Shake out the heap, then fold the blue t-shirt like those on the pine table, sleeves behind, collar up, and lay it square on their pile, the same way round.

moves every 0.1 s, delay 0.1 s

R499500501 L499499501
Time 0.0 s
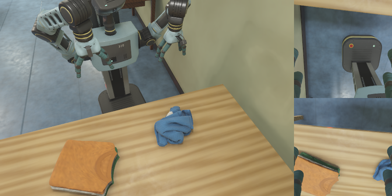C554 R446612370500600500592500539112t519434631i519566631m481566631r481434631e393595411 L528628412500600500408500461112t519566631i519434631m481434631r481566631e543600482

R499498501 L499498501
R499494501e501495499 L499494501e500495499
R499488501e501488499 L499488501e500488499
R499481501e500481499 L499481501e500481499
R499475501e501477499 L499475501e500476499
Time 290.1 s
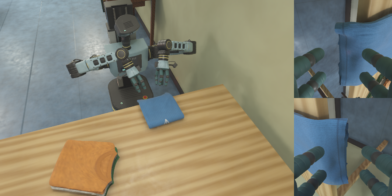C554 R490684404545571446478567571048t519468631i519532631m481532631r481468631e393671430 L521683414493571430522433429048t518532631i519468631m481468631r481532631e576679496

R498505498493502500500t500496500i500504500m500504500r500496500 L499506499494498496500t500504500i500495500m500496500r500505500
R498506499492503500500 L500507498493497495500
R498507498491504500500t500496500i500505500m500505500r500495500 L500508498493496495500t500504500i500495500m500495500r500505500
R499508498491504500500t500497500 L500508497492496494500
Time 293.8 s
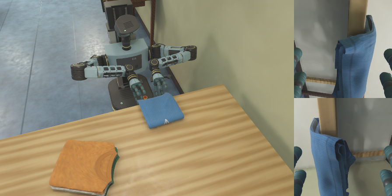C554 R491699397539515409496599514107t519439631i519562631m481562631r481438631e398674428 L523698407519514403504401486107t518562631i519438631m481439631r481562631e580690495

R505499488496500499500m500501500r500499500 L504499486496500499500
R505499487496500498500t500499500m500501500r500499500 L505498485495501499500m500498500
R506499486496500498500t500499500i500501500m500501500r500499500 L505498484496500499500i500499500m500499500r500501500
R506500485496500499500e505502498 L505499483496500499500
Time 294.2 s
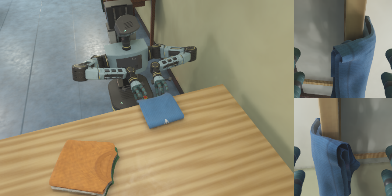C554 R493698393539510408497599510111t519436631i519564631m481564631r481437631e399675427 L524698402519510402503400490111t518564631i519437631m481437631r481564631e580691494

R506500485496500499500 L505499482496500499500e495490496
R505499484496500499500 L504499482496501498500e490470500
R504498485496499499500 L504499483e481451502
R504498485497499499500 L504499483497500499500e473440503
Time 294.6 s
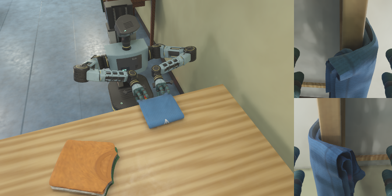C554 R495699388539506408498600505112t519436631i519564631m481564631r481436631e401676427 L526698396519505402502400495112t518564631i519436631m481436631r481564631e578688493

R503498486497500499500 L504500484e462435502
R503499487497500499500 L506499485498499499500e453435503
R502499488 L506499487e446440503
R502499490498500499500 L507498490499499499500e445450503
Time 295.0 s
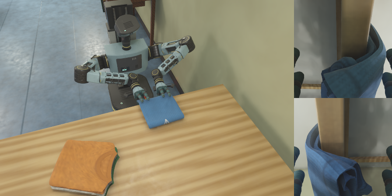C554 R497698382539502408499600502112t519436631i519564631m481564631r481436631e402677426 L527698390518501402501400499112t518564631i519436631m481436631r481564631e567667493

L506497494e459467502
R501499497 Le477483501
L501499500500499500500
hold
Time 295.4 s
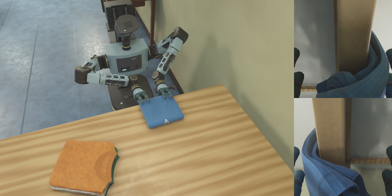C554 R497698380539500408500600500112t519436631i519564631m481564631r481436631e402677425 L529697387519500402500400500112t518564631i519436631m481436631r481564631e553654495

hold
hold
hold
R499498501t500502501i500497501m500496501r500503501 L500498501t500499500i500503501m500504501r500496501
R499497501t500509503i500487504m500486504r500513504 L500497500t500493502i500513503m500513503r500487503e504503500
